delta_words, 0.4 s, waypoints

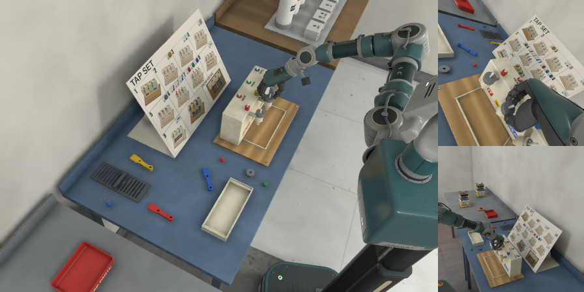R 269 1062 1033, -1 100 -1, -100 -1 -1, 22, tips 10 27 124, 24 64 125, 3 64 125, -10 43 56, -22 42 51. Base. Camera 2042, 5 80 59, 100 -7 0

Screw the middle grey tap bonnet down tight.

R right 1 down 2 away 1 cw 11 tipright 1 close 15t513540481i497481493m502480491r500501500l500500500 B500500500
